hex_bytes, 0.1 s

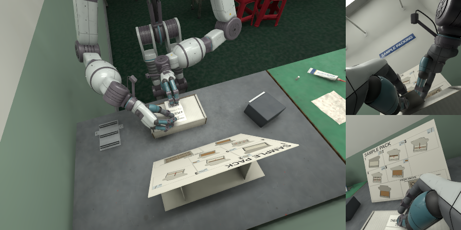R -52 595 329, 79 58 22, 27 0 -96, 2, tips 21 47 153, 30 69 155, 6 69 154. L -47 594 416, 24 47 -85, -19 88 43, 0, tips 22 -51 153, 30 -68 154, 6 -69 154. Base. Camera 1489, -7 86 50, 100 8 0

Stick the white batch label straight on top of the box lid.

800800800800800800F8A8008008008008008008008008007FD7F98097E18007FDFFF800800800800800800800800800800800800
